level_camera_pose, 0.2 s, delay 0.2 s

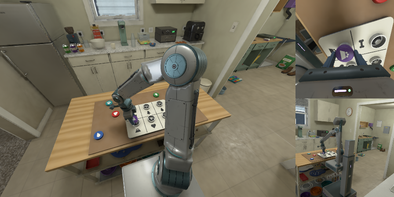R -99 561 389, 19 98 1, -9 0 100, 58. Base. Camera 651, 0 69 73, 100 0 0
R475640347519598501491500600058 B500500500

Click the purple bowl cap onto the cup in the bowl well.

R477643348520598504477500597049
